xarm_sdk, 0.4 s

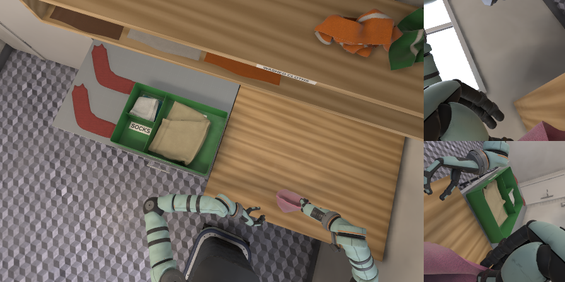R 552 -124 1127, 38 -7 -92, 3 100 -6, 1, tips 13 31 105, 18 45 106, 4 45 105. L 453 -4 960, 59 -62 -51, 72 69 0, 23, tips 12 -21 105, 17 -57 106, 3 -57 105. Base. Camera 455 220 2073, 19 8 -98, 38 -93 0
right.set_servo_cartesian([551.7, -124.3, 1126.8, -176.3, 22.4, 179.9])
right.set_gripper_position(13)
right.move_thumb(12.8, 30.8, 105.1)
right.move_index(17.8, 44.8, 105.7)
right.move_middle(3.8, 44.5, 105.3)
left.set_servo_cartesian([453.3, -3.9, 960.0, -179.9, 59.6, 133.7])
left.set_gripper_position(243)
left.move_thumb(12.2, -21.3, 105.1)
left.move_index(17.5, -56.9, 105.6)
left.move_middle(3.2, -57.1, 105.4)
base.move(0.0, 0.0, 0.0)

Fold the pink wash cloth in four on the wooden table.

right.set_servo_cartesian([549.9, -124.1, 1127.4, -177.8, 20.3, 189.9])
right.set_gripper_position(3)
right.move_thumb(12.7, 32.7, 104.6)
right.move_index(17.5, 42.9, 104.8)
right.move_middle(3.9, 43.4, 104.3)
left.set_servo_cartesian([456.3, 3.2, 958.0, -179.9, 59.5, 130.8])
left.set_gripper_position(244)
left.move_thumb(12.3, -21.1, 105.1)
left.move_index(17.4, -56.9, 105.6)
left.move_middle(3.9, -56.9, 105.6)
